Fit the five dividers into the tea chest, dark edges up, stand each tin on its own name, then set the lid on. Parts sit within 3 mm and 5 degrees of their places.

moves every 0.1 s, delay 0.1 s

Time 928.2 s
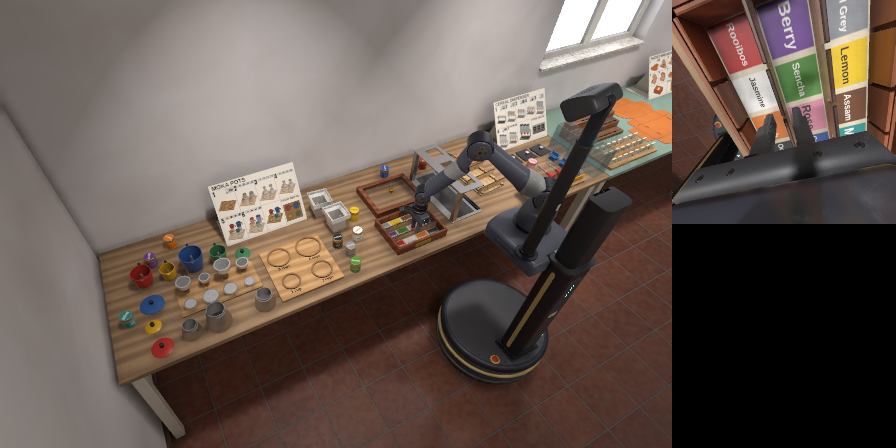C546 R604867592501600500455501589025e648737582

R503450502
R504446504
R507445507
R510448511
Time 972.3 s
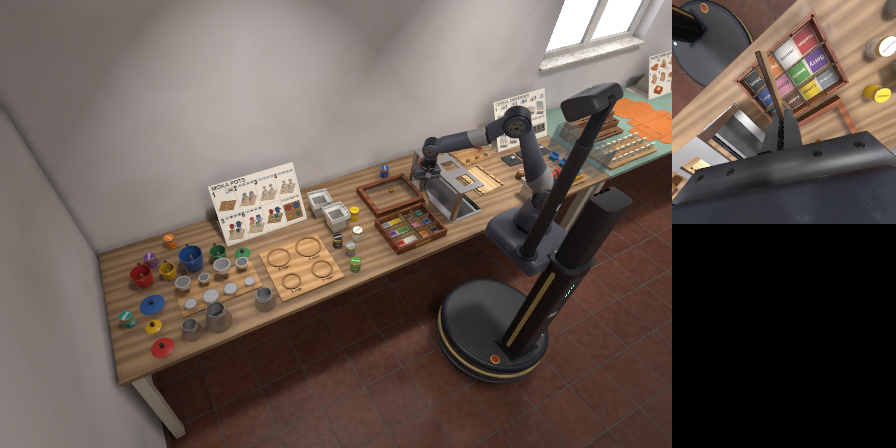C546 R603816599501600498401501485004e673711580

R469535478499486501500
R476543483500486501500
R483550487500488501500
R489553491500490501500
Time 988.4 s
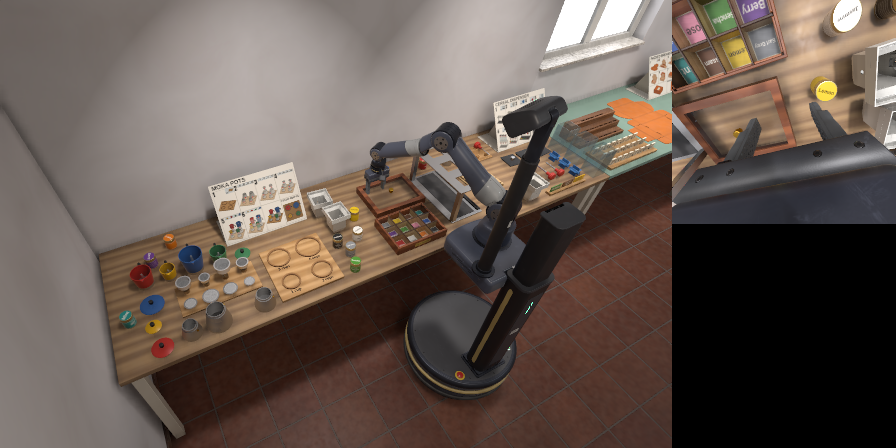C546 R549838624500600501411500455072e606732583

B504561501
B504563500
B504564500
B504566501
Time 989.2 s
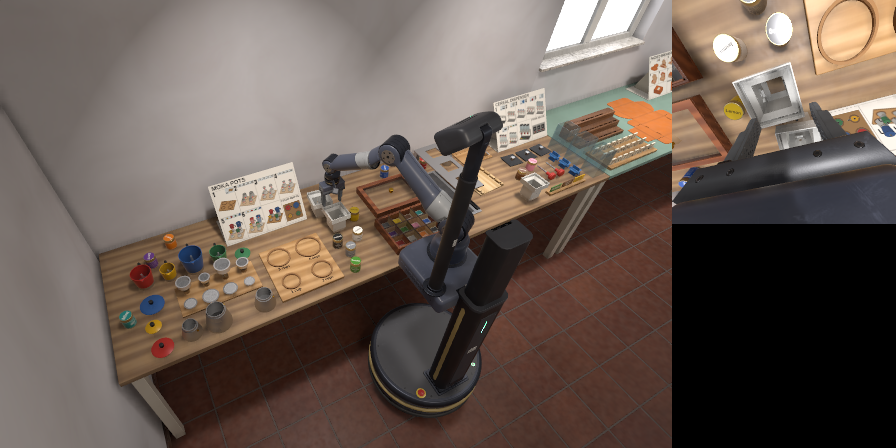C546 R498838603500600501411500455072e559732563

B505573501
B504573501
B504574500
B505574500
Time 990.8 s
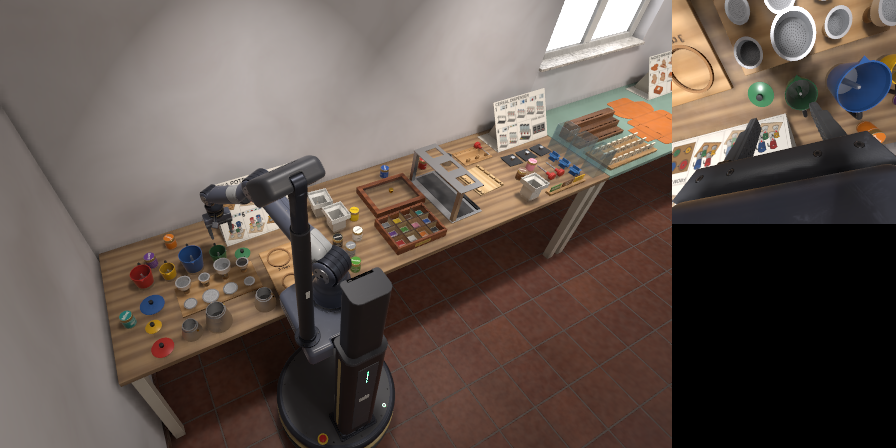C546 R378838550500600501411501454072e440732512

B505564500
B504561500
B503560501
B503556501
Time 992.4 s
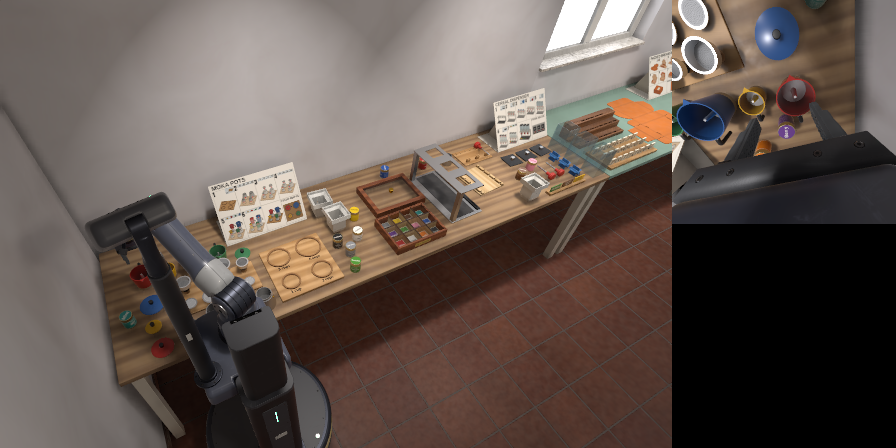C546 R301838517500600501411500454072e361732478

B501515501
B501512500
B500509500
B500505500
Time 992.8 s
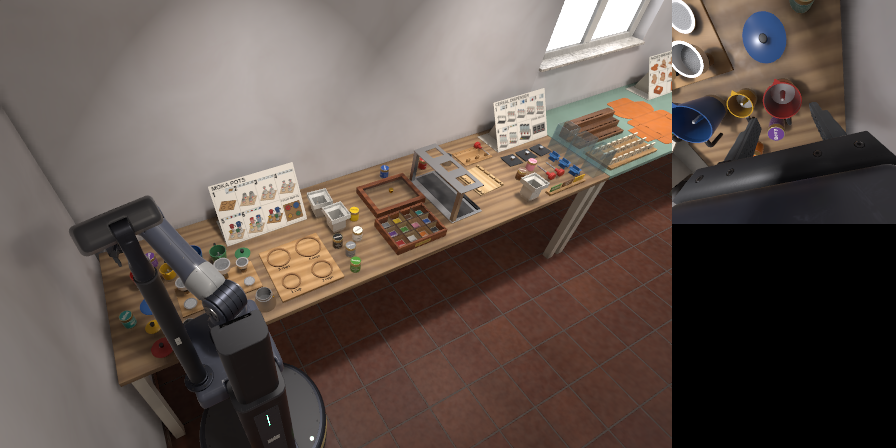C546 R295838514500600501411500453072e354732474

hold
hold
hold
hold
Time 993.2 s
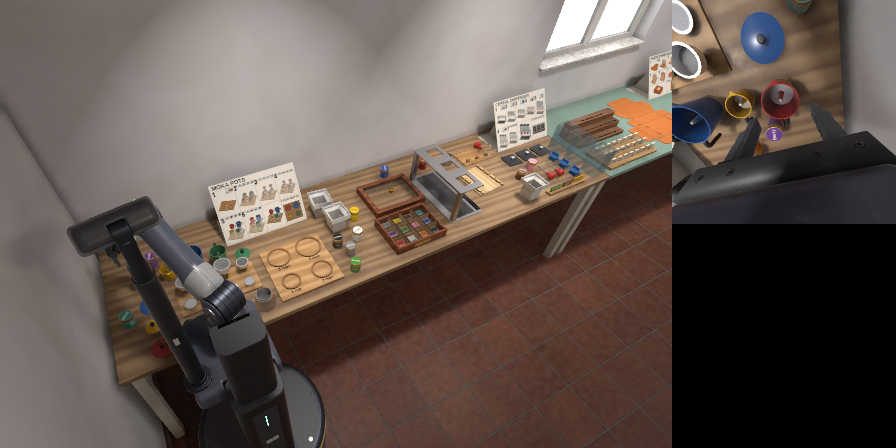C546 R295838514500600501411500454072e353732474

R502500502
R504502509
R506504519501500501500
R508508530502500501500
R510511539503500502500
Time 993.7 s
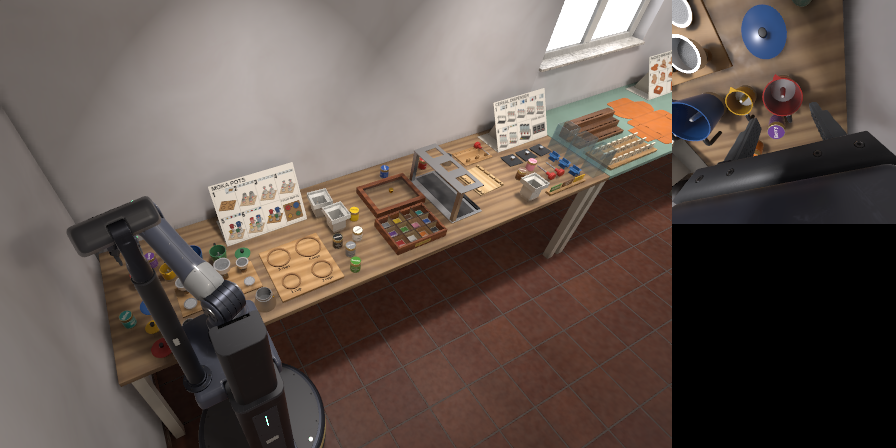C546 R296840520499600502411500453072e354735478

R511513545504500502500
R512513547505501503500
R512513547505501503500
R512512547505500503500
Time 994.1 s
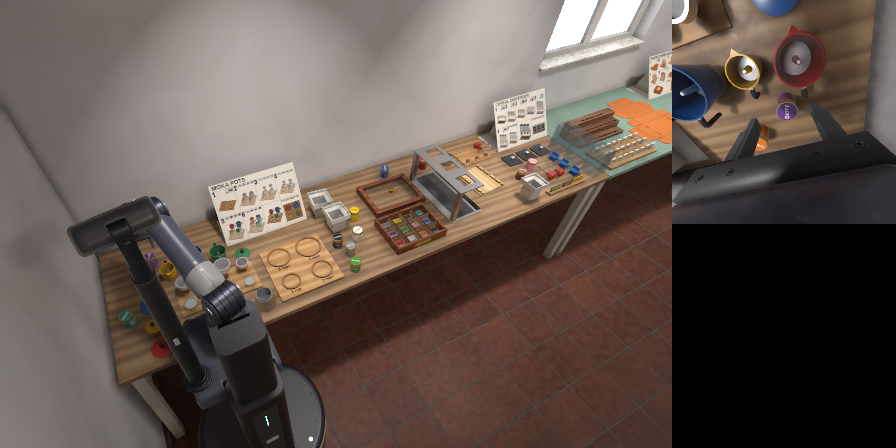C546 R300845537497600507411500454072e355741486

R512513548505500502500
R512513546505500502500
R512513545505500503500
R511511541504501502500
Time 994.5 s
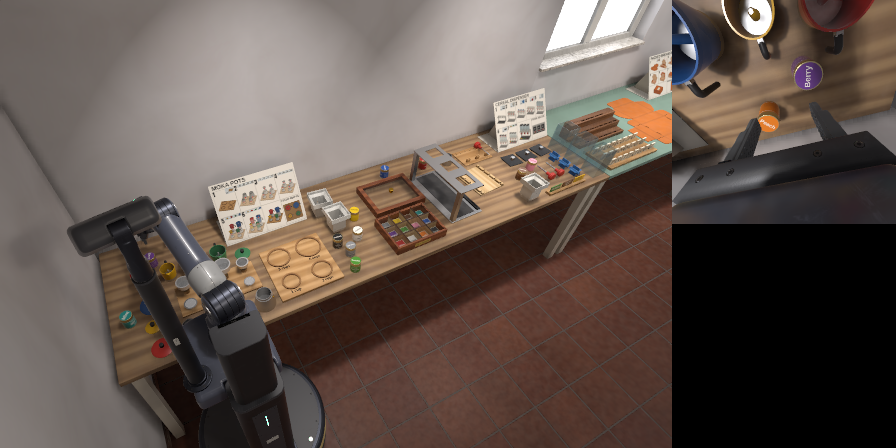C546 R305852558494599513411500454072e358752496

R509509534502501501500
R506509524501500501500
R504509512
R502507503
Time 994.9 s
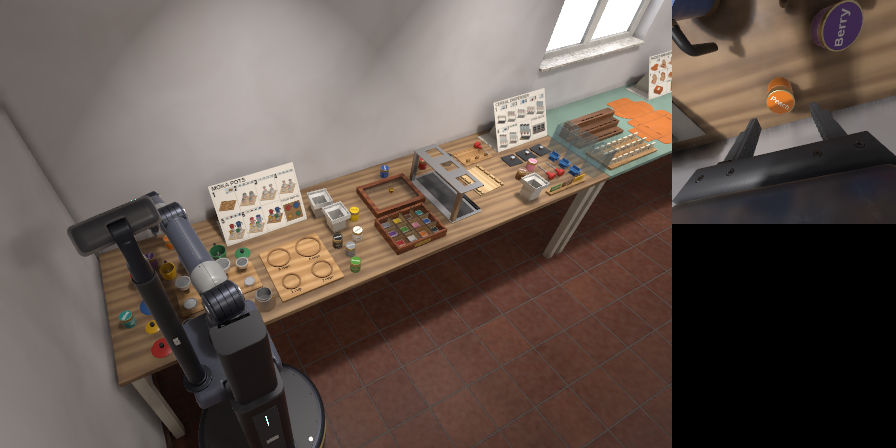C546 R309856573491598517411500455072e361763503

R501503500501500500500
hold
hold
hold
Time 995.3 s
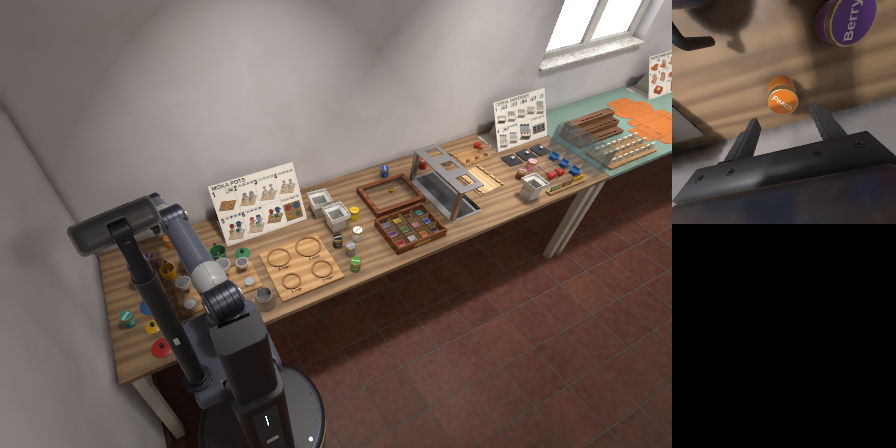C546 R309859574491598517411500455072e361765503

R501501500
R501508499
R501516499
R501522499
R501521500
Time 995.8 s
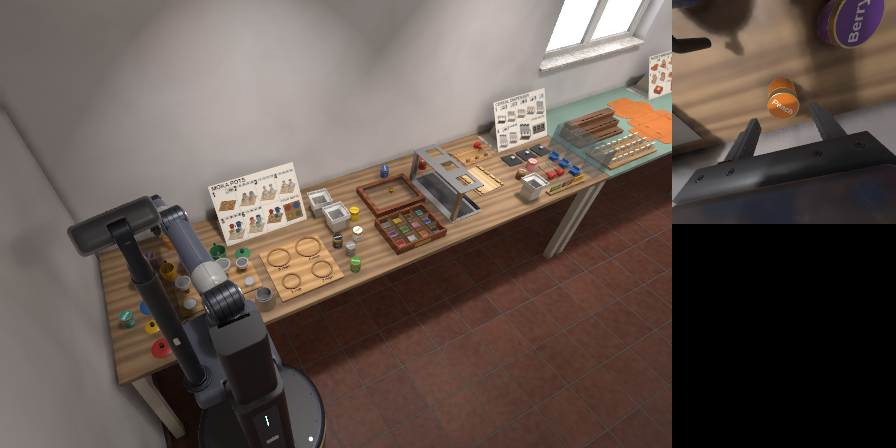C546 R309864574492598517411500455072e360769504

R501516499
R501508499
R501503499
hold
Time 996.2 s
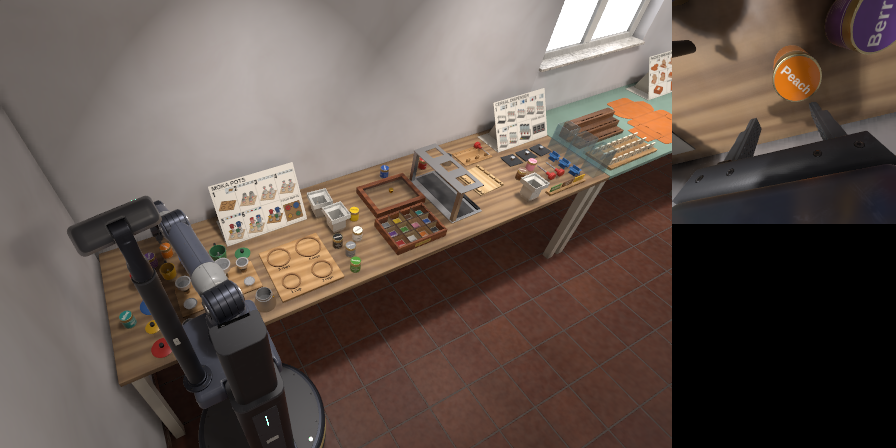C546 R309870574492598517411500455072e360773504

R501499500
hold
R501498500
R501493499
R501487499
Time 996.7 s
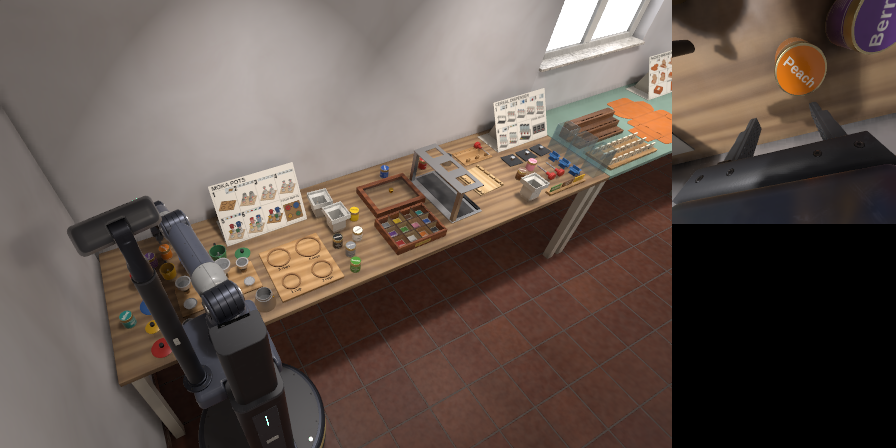C546 R309870574492598517411500455072e360773504

R501482500
R501480500
R501481499
R501484499
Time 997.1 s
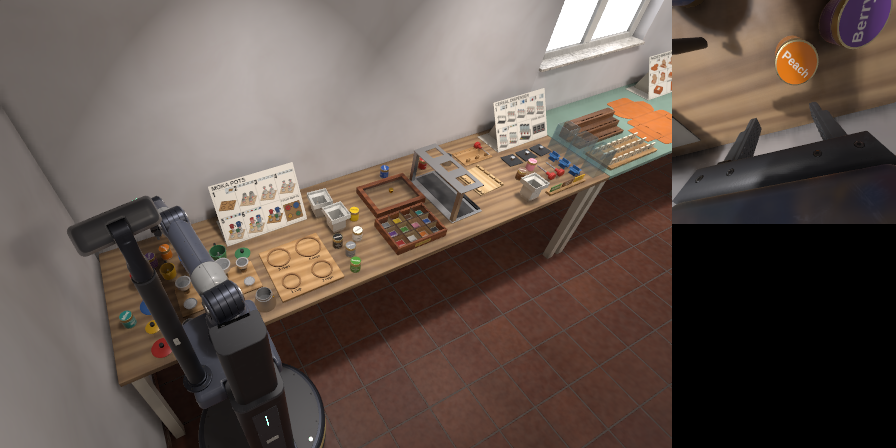C546 R309862574491598518411500455072e361767504

R501489500
R501494500
hold
hold
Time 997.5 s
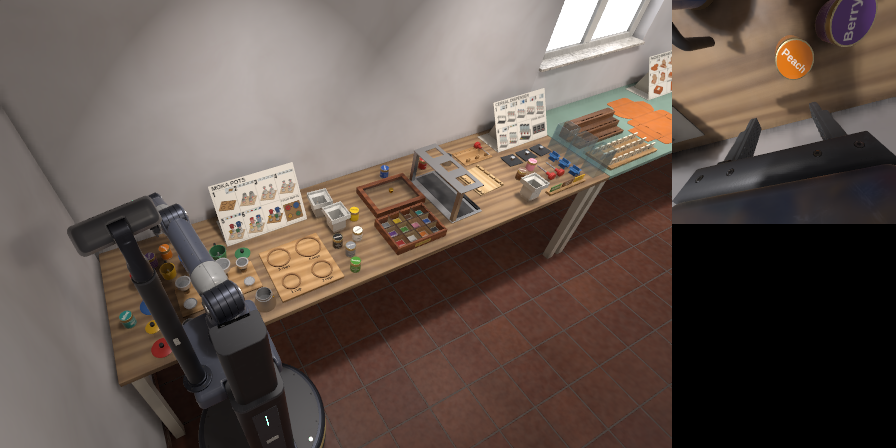C546 R309859574491598517411500455072e361765503

R501499499
hold
R501499498500502500500
R501499494500507500500
R500499490500512501500
R500498488500515501500
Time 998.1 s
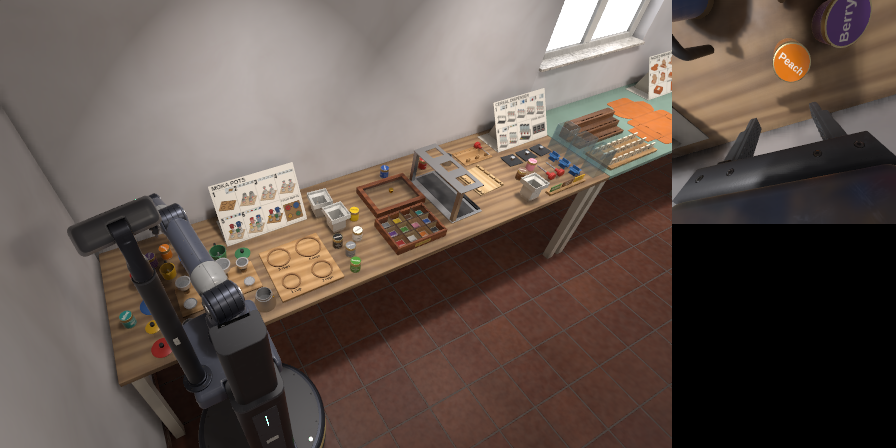C546 R309859573493598518408500461072e360764503

R501499488500516500500
R500499489500516500500
R500499490500516500500
R501499490500517500500
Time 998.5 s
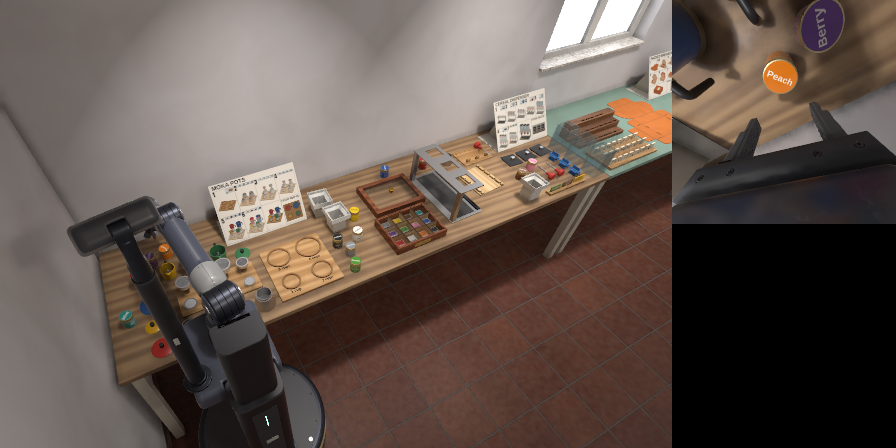C546 R309859567498598520401500488072e358760499

R501499489500517500500
R501499489500516500500
R501499489500516500500
R500499489500517500500
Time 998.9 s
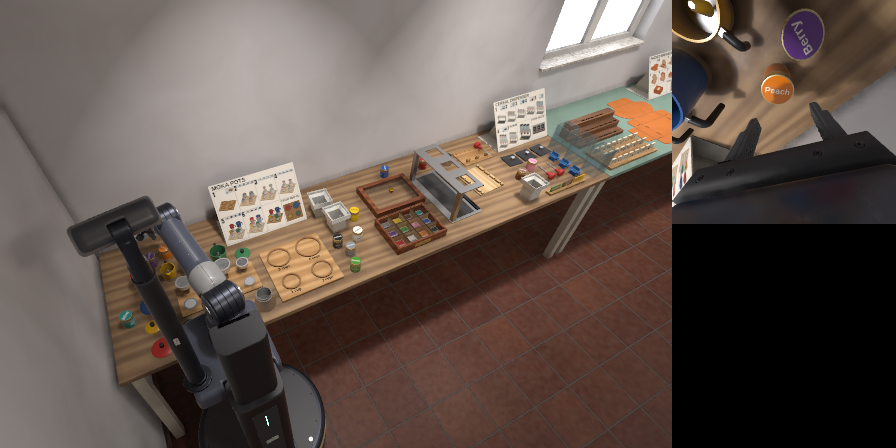C546 R309859563502598520401500511072e357759498

R500499489500515501500
R500499489500511501500
R501499491500506500500
R501500495
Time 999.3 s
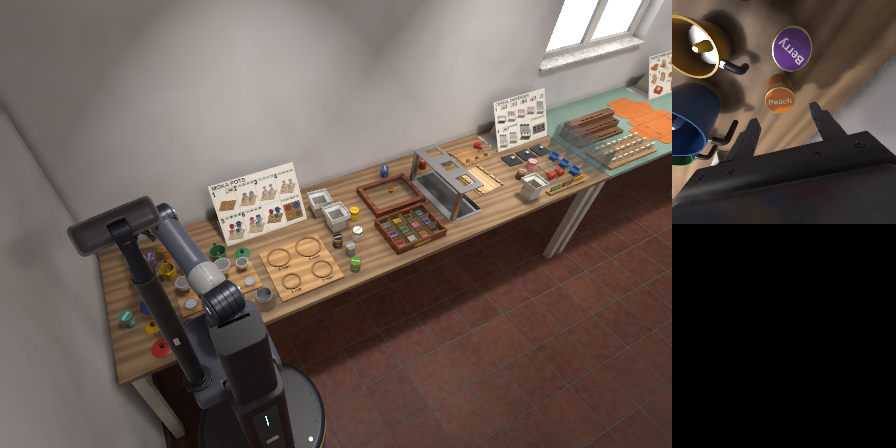C546 R308858559506598519405500530072e355757496

hold
hold
R501501499
R501508498
R502516497
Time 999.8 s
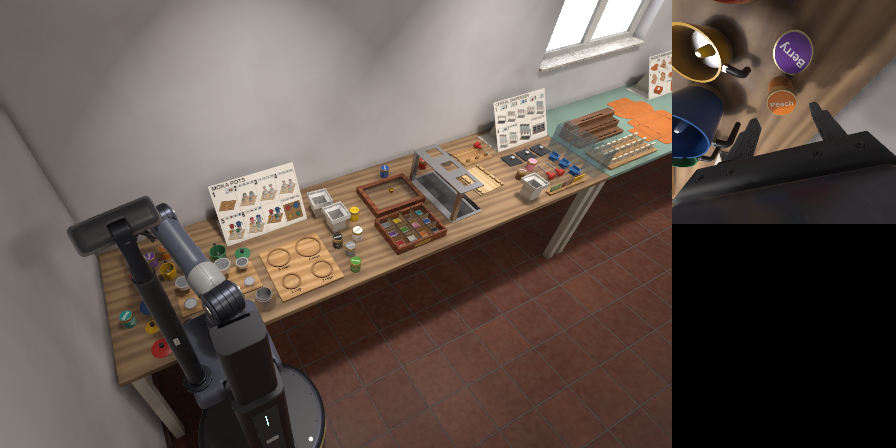C546 R308859558506598519405500531072e354758495

R502522497
R502521497
R501516498
R501509499
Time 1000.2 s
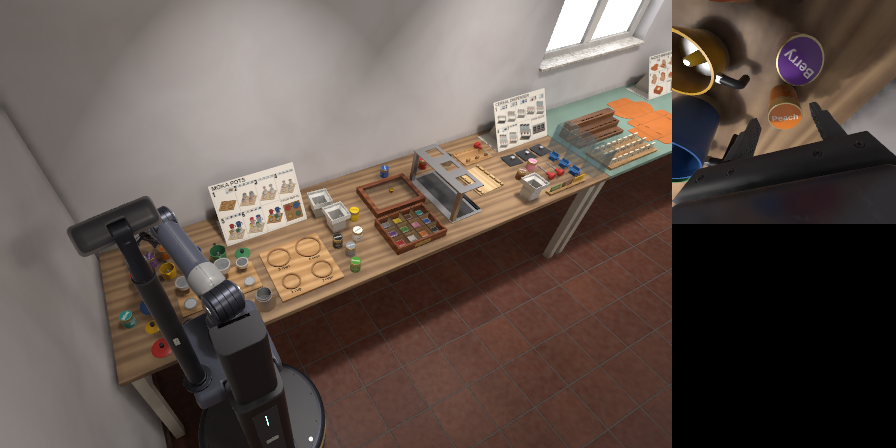C546 R309869557506598519405500531072e353763496

hold
hold
R501499500
hold
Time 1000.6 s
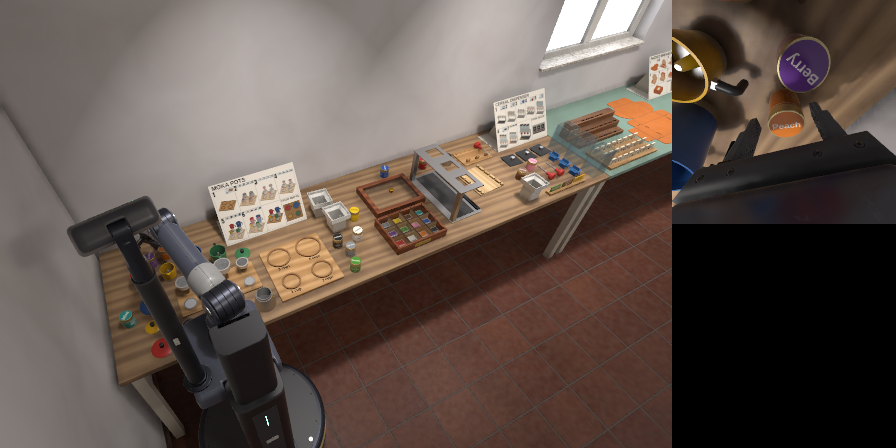C546 R309870557506598519405500531072e353764496

R501499500500501500460
R501498502500501500460
R501498503500500500460
R501499502500500500460
R501496500500500500460
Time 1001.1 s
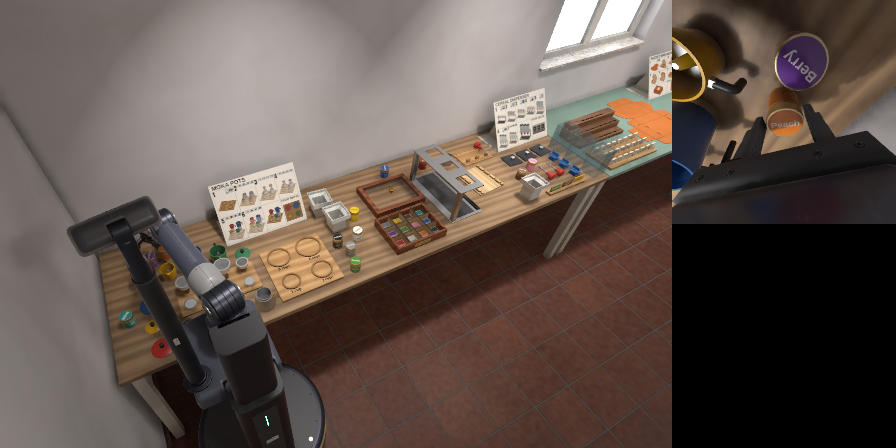C546 R309870558507598519405500531051e353764497

R501488500500500500490
R501477500500500501490
R501464499500500501490
R503454499
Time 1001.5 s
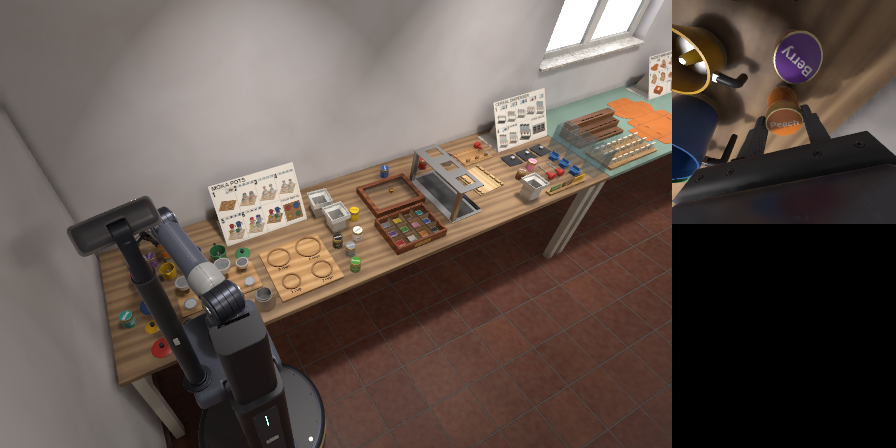C546 R309863558506598519405500531048e355757495

R509450499
R518451500
R529458500500501499500
R539466500
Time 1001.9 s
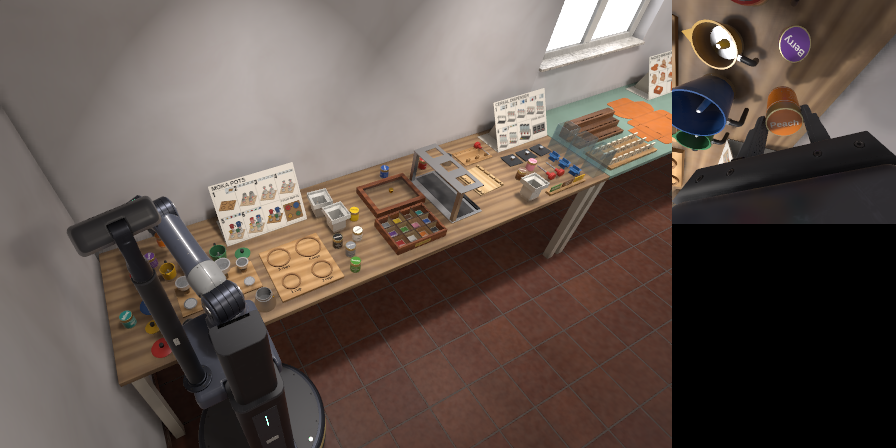C546 R314843558506598519405500531048e361741492

R547476499500501500500
R552483499500502500500
R553489498
R554493498
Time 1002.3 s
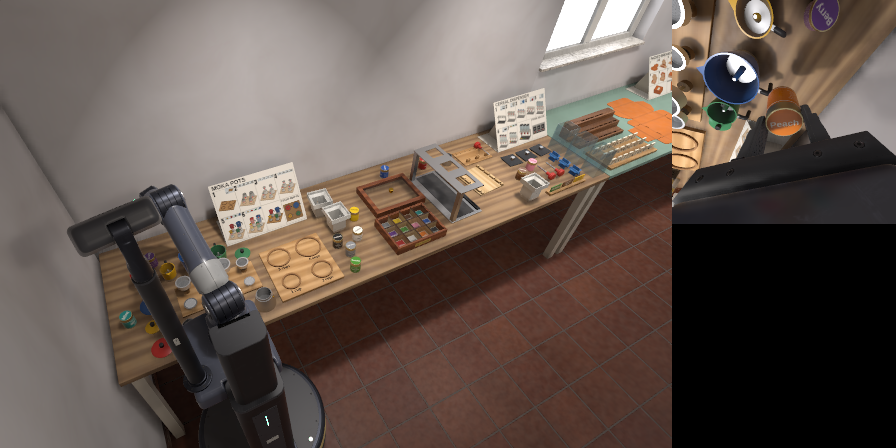C546 R334833557506598519406500533048e374727489

R554495499499501500500
R555495499499502500500
R553495498500502499500
R554495498
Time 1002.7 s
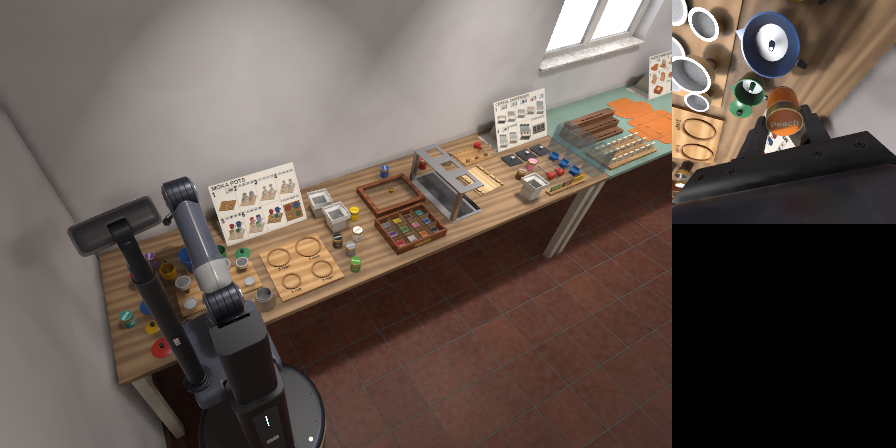C546 R358831557506598518406500535048e386719488

R554495498500501500500
R553495499500502500500
R554495499
R553495498500501499500
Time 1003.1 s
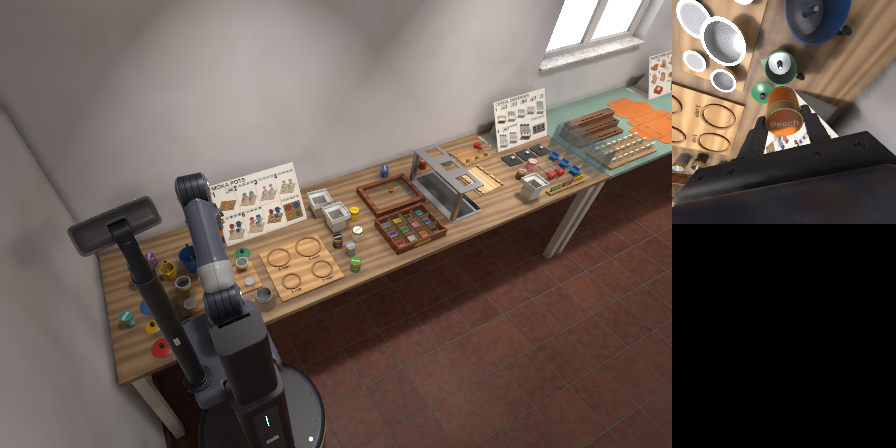C546 R378830556507598518407500537048e395715486

R554495498500502499500
R554496498
R552495499
R549495498500501500500
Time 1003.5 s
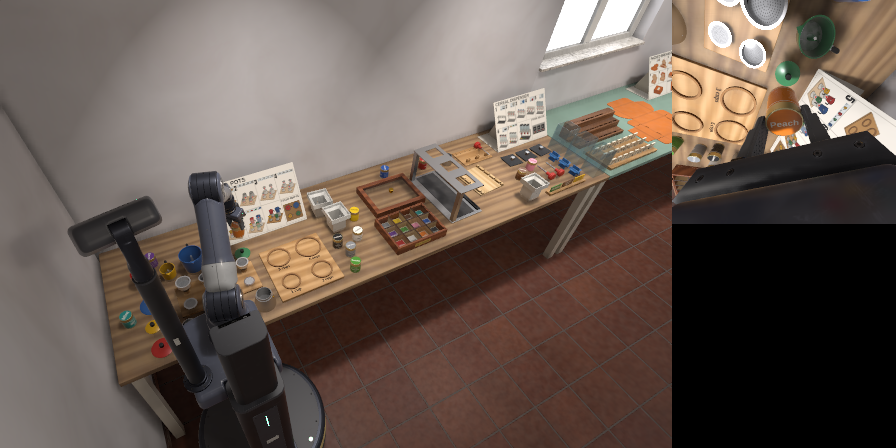C546 R401828555508598518408500539048e406711485

R541496499
R533497499
R523498499
R514498499
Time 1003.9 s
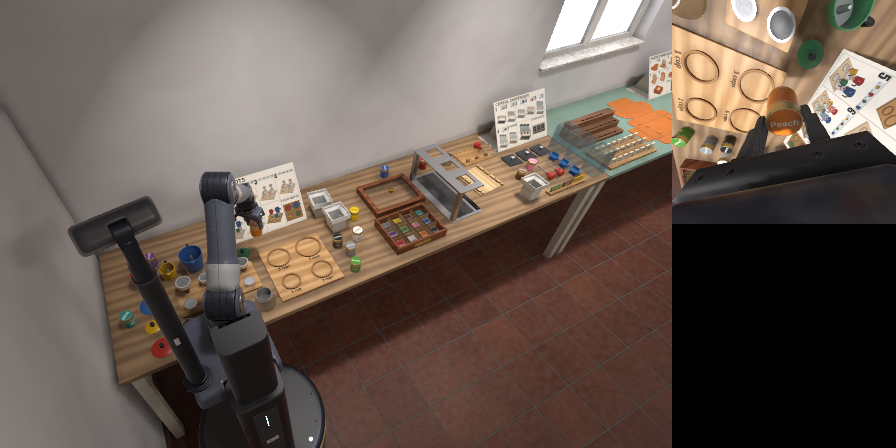C546 R420826555507598518408499539048e415710483

hold
hold
hold
B500499500
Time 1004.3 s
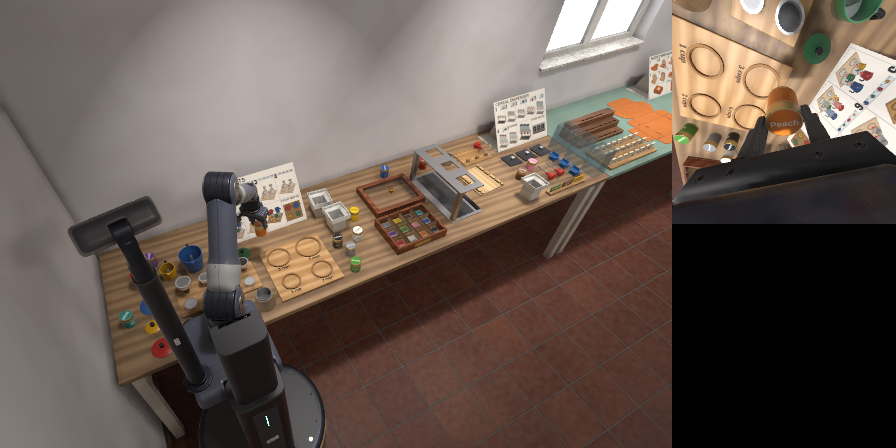C546 R423826555508598518408500539048e417710483

B500492500
B500481500
B500470499
B500461499
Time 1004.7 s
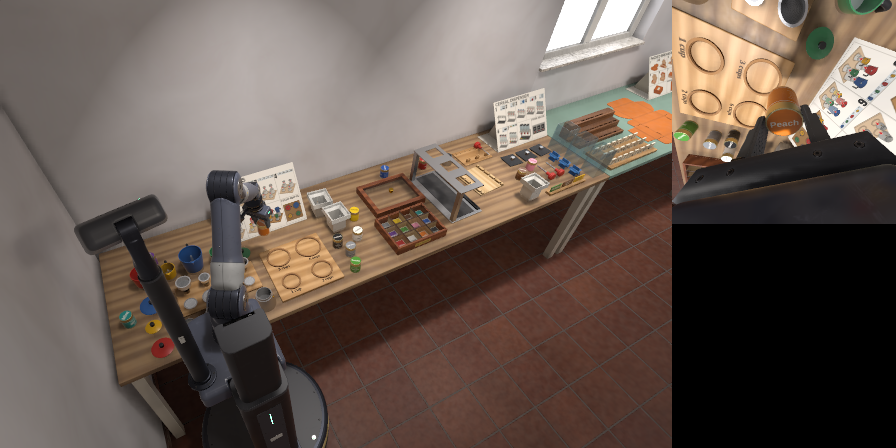C546 R428826557508598518408500539048e420710485

R502500500 B500453499
B501446498
B501439498
B500437499
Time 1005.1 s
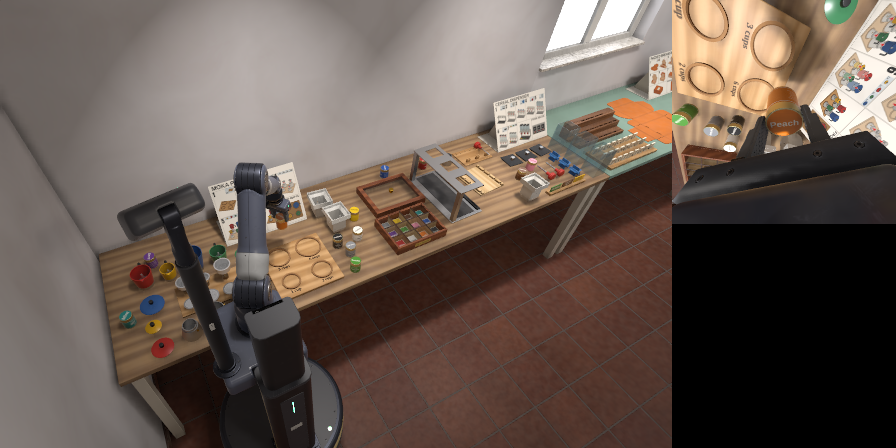C546 R452826569508598518408500540048e445710498

B500435499
B500435498
B500437498
B500442498
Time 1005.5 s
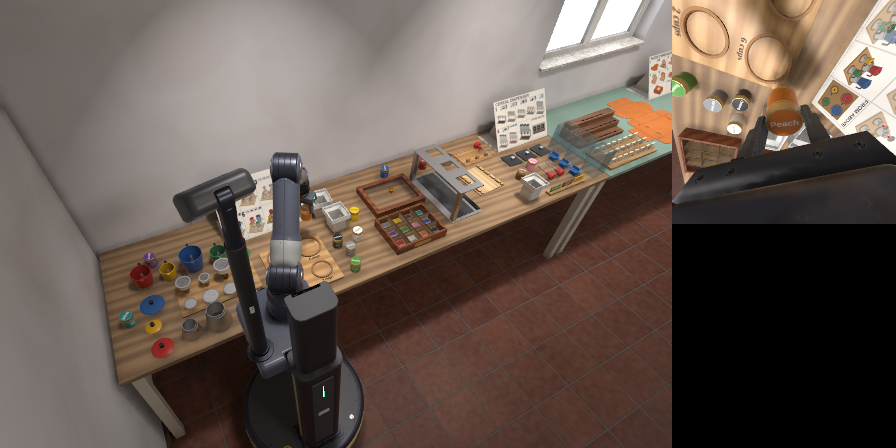C546 R475826581508598518409500540048e464710508

B501446499
B501455499
B500463499
B500473499
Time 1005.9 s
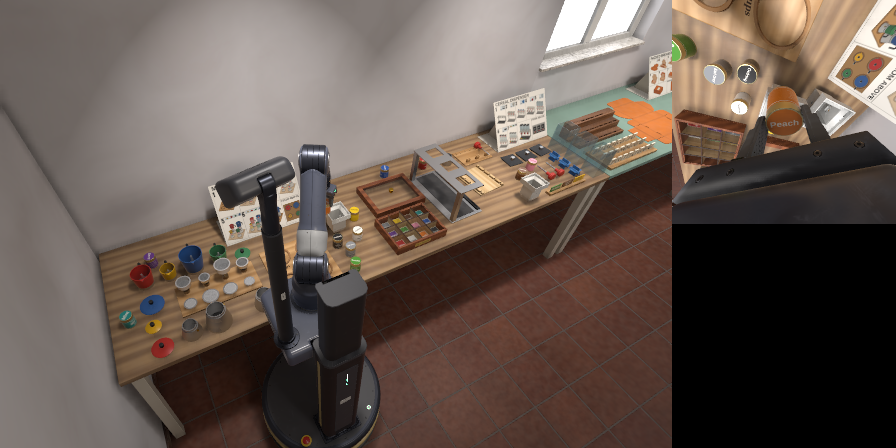C546 R495826591508598518409500541048e485710518

B500483499
B500494500
hold
hold
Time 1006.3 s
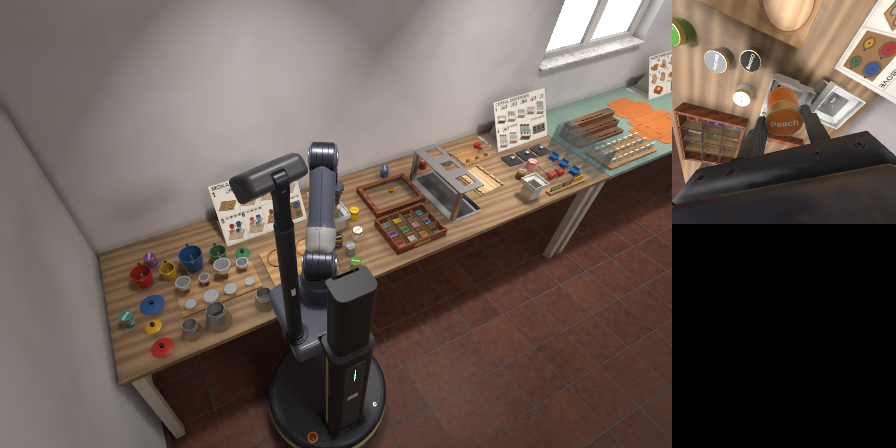C546 R501826593508598518409500541048e493710522

hold
hold
R505500499
R513501499
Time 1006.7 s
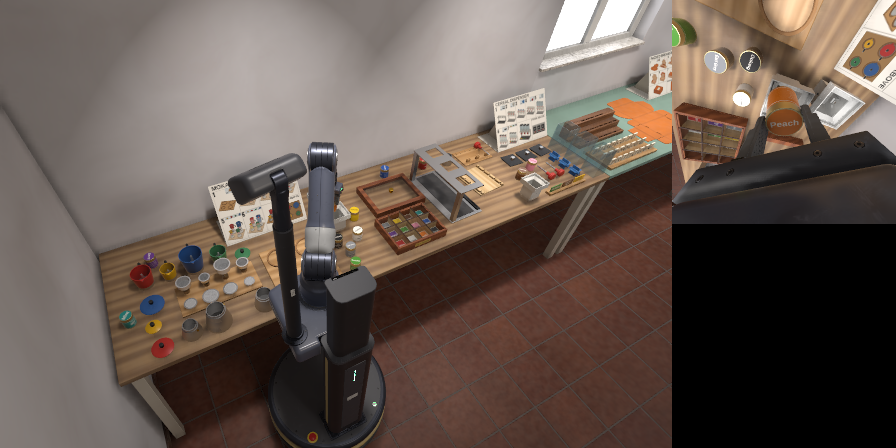C546 R501826593508598518409500541048e493710522

R525504499
R536506498
R545507498500501500500
R549507498
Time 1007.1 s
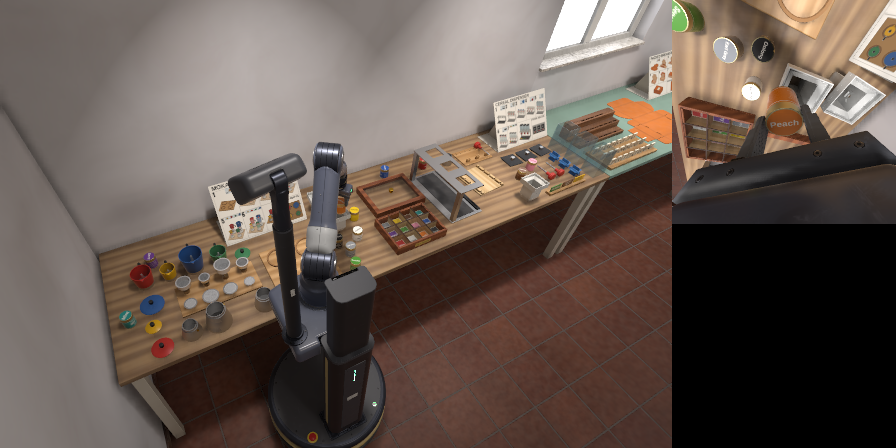C546 R516829593507598518409499541048e500712523

R551508498500502499500
R552508497
R551507498
R550507498500501500500
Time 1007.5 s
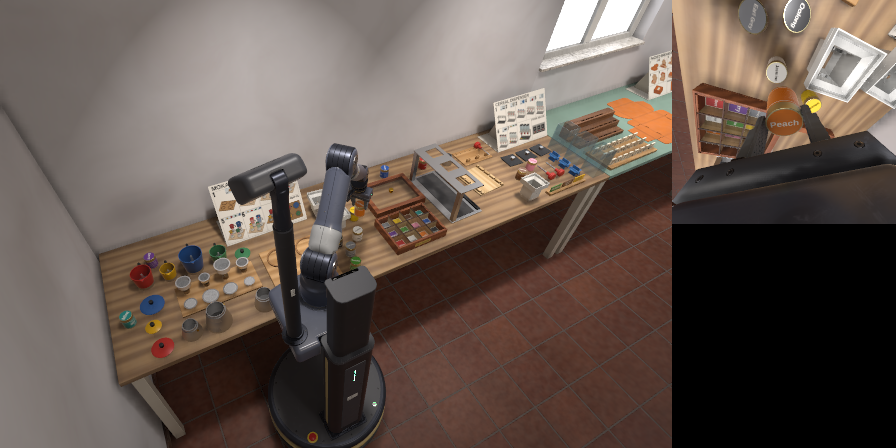C546 R539833592508598518410500543048e511716525

R551508497500502500500
R551508498500502499500
R552508498500502499500
R551508497
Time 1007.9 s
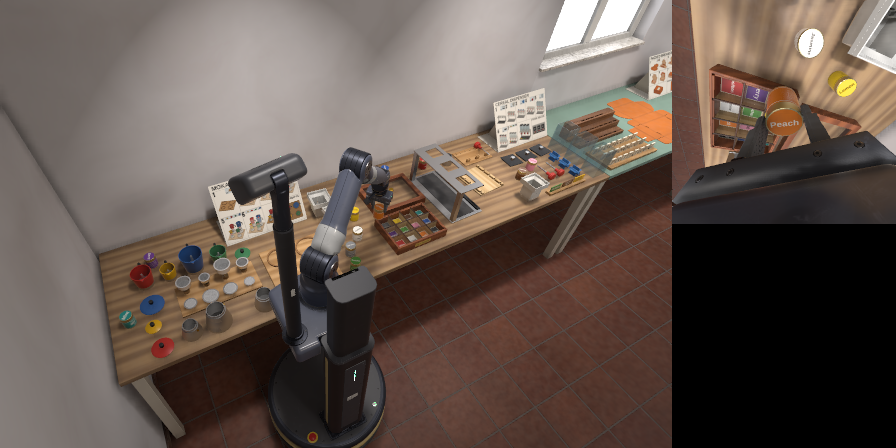C546 R558836591508598517411500545048e521720527

R550508498501501500500
R550508498500502500500
R551508498500502499500
R551508497
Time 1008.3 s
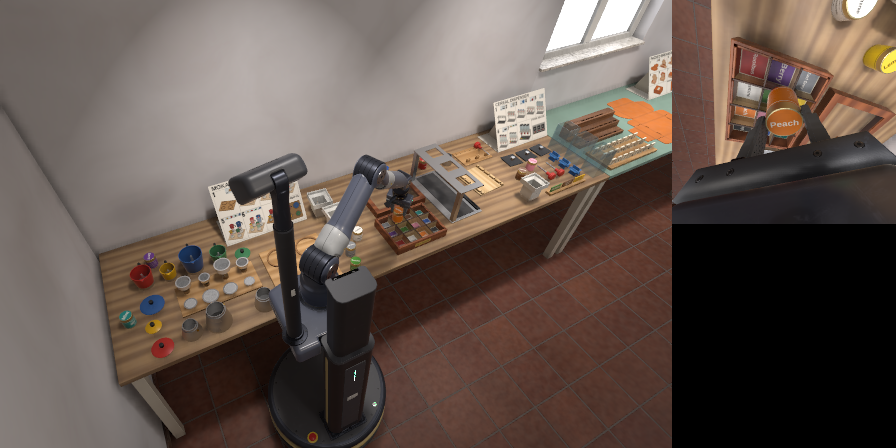C546 R581840590508598517412499547048e533729528

R550507497500501499500
R549507498500502499500
R545507498
R540507498
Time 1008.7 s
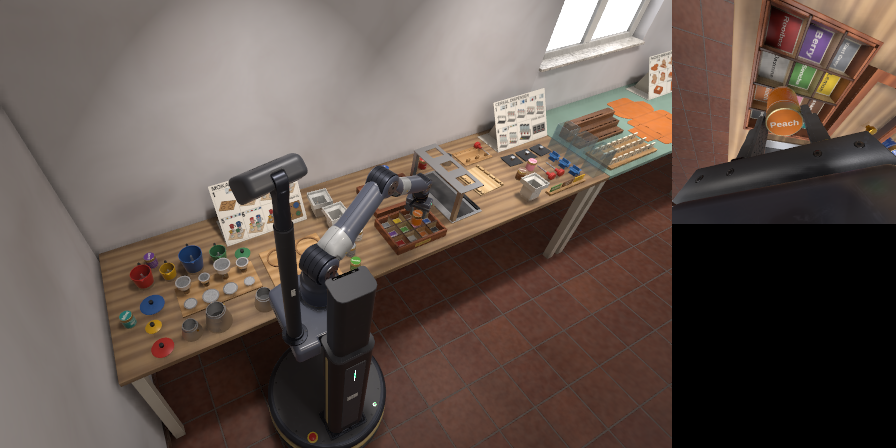C546 R606844589509598517413500549048e548744528

R529506499
R518506499
R508506499
R503506499
